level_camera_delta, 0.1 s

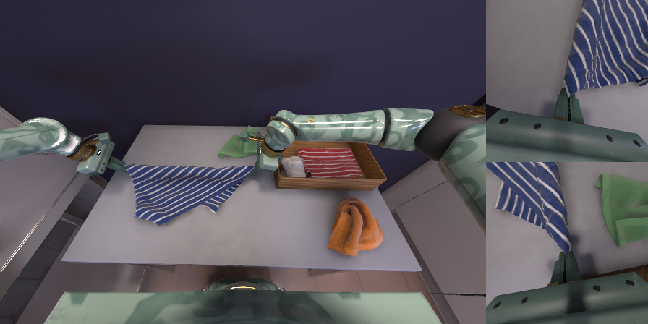R 48 473 335, -27 96 7, 1 -7 100, 2. L -418 474 338, 35 92 17, 6 16 -99, 2. Base. Head 0 52. Camera 1337, 0 79 61, 100 0 0

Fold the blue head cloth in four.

R500513518501501498498 L500514518500499502498 B500500500 E501500
